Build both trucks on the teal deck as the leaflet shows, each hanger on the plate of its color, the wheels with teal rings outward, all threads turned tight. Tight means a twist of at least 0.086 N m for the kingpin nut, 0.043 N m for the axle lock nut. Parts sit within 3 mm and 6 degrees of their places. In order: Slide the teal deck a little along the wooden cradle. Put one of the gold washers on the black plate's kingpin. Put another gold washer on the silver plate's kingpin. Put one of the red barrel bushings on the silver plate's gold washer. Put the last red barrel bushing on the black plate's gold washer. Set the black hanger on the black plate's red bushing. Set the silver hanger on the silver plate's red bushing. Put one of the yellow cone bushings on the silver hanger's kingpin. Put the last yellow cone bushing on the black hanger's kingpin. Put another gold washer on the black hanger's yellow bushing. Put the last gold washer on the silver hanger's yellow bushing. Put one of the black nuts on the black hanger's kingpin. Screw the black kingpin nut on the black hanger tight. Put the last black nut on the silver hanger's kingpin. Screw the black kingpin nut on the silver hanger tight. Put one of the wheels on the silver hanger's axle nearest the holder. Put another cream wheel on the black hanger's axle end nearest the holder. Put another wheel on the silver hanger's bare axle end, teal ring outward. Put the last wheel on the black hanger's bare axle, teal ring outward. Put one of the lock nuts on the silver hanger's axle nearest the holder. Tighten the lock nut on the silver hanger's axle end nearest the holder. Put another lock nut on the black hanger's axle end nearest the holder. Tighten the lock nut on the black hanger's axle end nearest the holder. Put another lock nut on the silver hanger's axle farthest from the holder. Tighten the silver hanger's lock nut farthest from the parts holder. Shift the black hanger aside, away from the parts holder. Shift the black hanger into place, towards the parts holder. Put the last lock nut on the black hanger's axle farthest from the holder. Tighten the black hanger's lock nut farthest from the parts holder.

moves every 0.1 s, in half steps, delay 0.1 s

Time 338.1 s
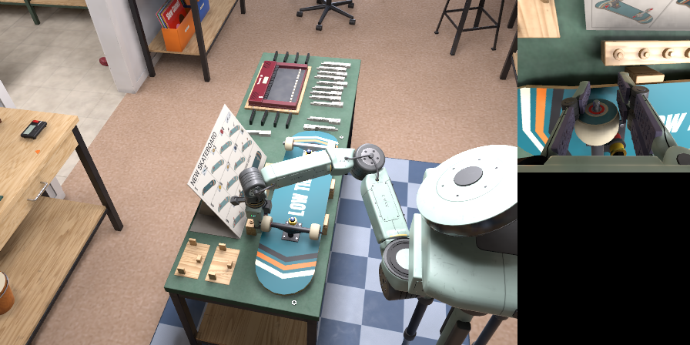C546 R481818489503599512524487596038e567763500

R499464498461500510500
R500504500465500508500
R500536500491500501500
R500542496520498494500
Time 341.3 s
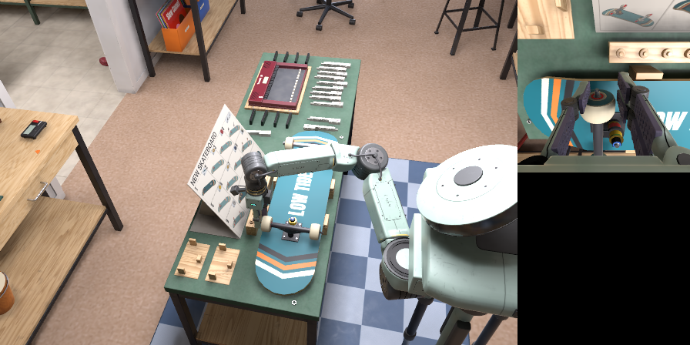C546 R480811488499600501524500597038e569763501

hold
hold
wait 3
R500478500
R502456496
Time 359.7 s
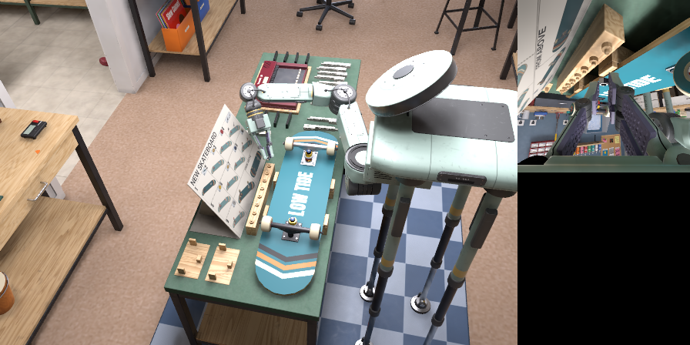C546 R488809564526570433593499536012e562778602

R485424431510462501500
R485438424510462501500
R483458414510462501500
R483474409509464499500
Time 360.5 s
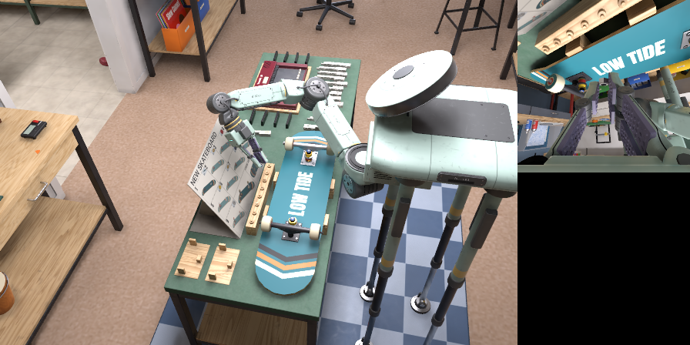C546 R482789533551577463565493576012e532762589

R500500500449424535500e500500500
R500500500445422537500e500500500
R500500500445422537500e503500501
R500500500446420539500e500500500
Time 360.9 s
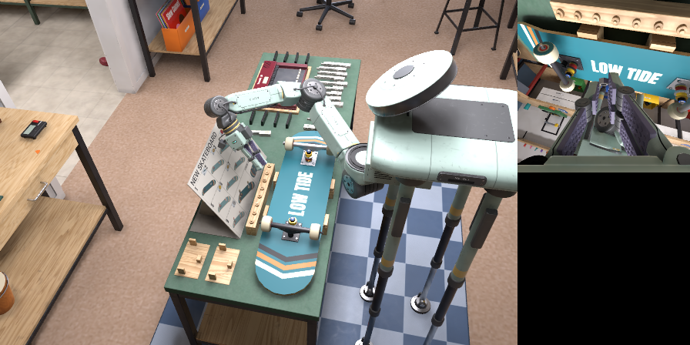C546 R481790531552577464518531593012e531762588

R501500502448420538500e500500500
R501500502447422536500e500498500
R500500500445420537500e500500500
R498500501447422536500e500500500
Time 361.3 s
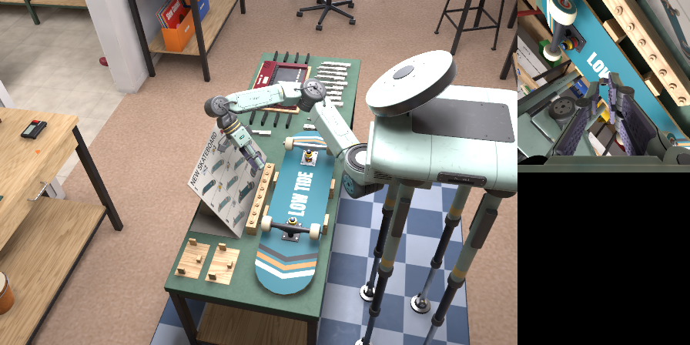C546 R482790531552577464457560567012e531762588

R500500500446420539500e497500499
R500500500448420538500e500500500
R500500500448420538500e500500500
R500500500447420536500e500500500
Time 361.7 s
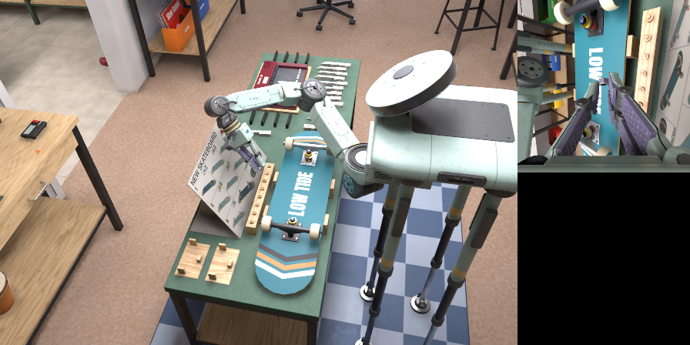C546 R481790531552578464419558508012e531762588

R500500500447422536500e500498500
R500500496450424534500e496498498
R495500473470444519500e477490482
R489500445489462505500e455480462
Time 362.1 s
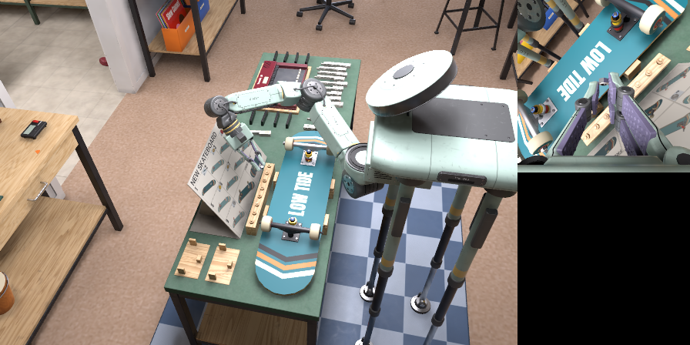C546 R481790531552577464421527444012e530762588

R482502419502468496500e435466439
R478502402507466496500e424456418
R478510393506462494500e421454401
R478520398504462495500e430458393
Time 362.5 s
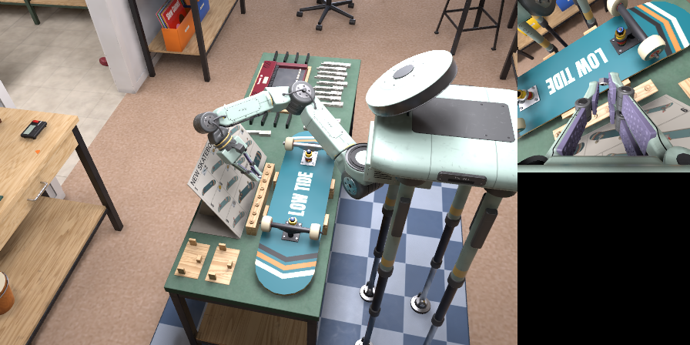C546 R478790516561576477440525424012e518756576

R480534404505464492500e432470389
R482548412505466492500e437486393
R484566422502468492500e438512409
R485578436502472492500e441538429
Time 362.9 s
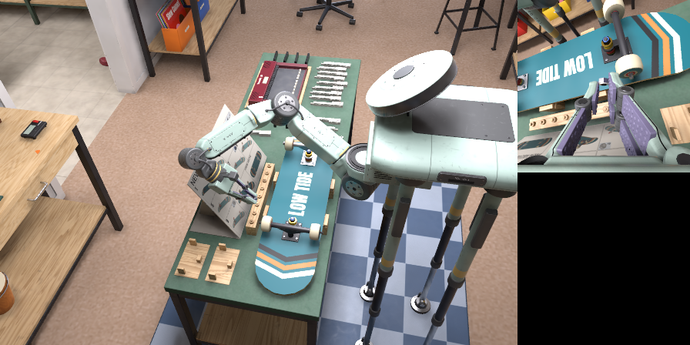C546 R474796496569573497464531412012e503750553

R492576465502484496500e459550469
R497566488e476542496
R499542498498500501500e493522507
R500514500e499506506
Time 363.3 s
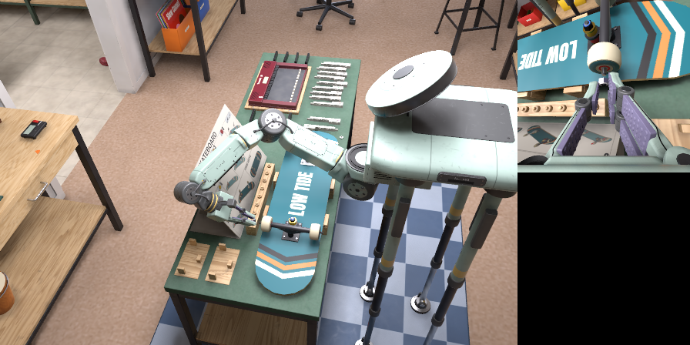C546 R472812487571570508477534409012e493759544

hold
hold
hold
hold
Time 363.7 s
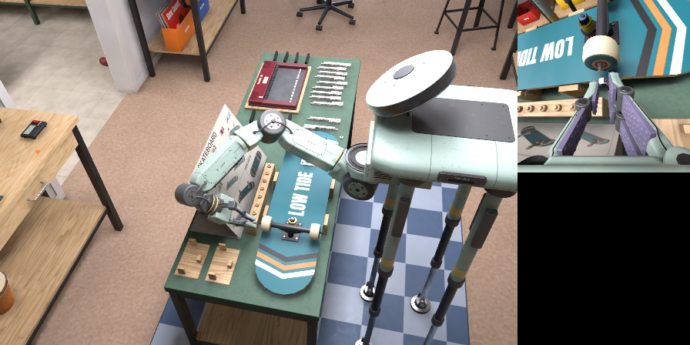C546 R472813487571570507477533408012e493759544

R510498501500502500500
R518496503500504500500
R515496502
hold
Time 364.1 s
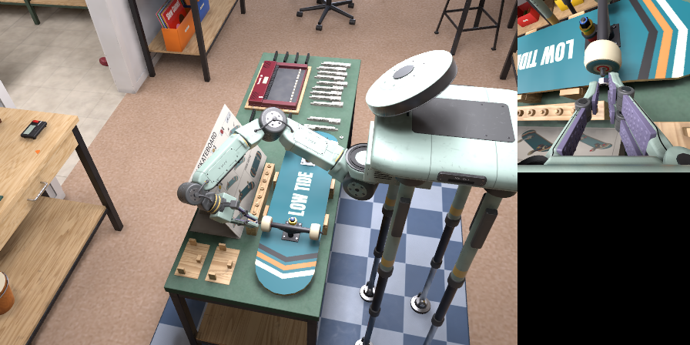C546 R474813487571570506475533409012e494759546

hold
R500500500
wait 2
R503500501
R506498498
R510498496e500508507
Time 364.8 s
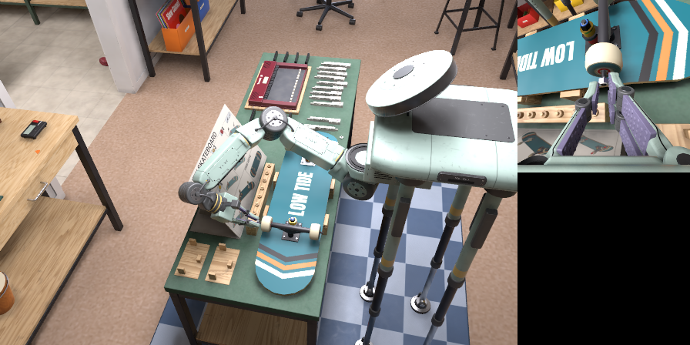C546 R475813487571570506475533409012e495758547

R508500497
hold
hold
R500500500500498500510
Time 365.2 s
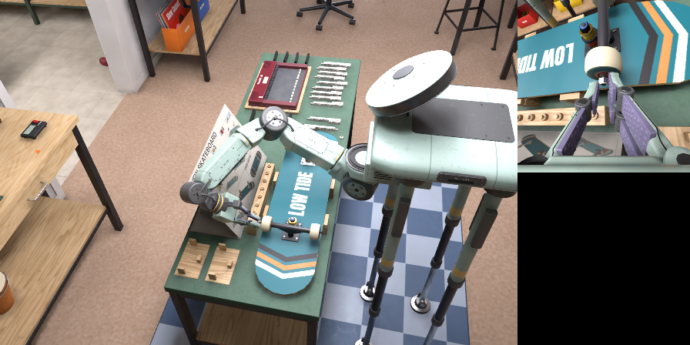C546 R476813487571570506475533409012e495759548

R500500500499498498508
hold
R500500500500500500500
hold
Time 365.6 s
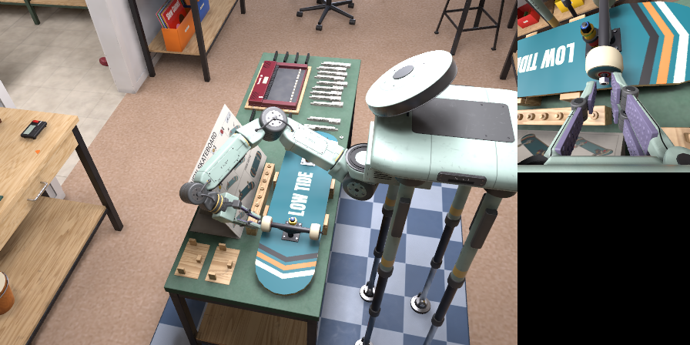C546 R476813487572570506476532409020e495760548

hold
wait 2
R484490501
R469482503
R457474511499500510500
